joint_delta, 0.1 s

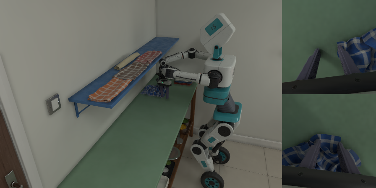R joints 95 18 -111 58 105 -77 -30, 593 -154 33, -1 0 -100, -93 38 0, 46. L joints 95 6 -110 71 103 -75 -44, 501 15 15, -5 1 -100, 96 -26 -5, 49. Torso joints 294. Base. Camera -185 1813 999, 41 -79 -44, -89 -45 -4

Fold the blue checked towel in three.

R497499500496499502498500 L504510496527502504514499 B500500500
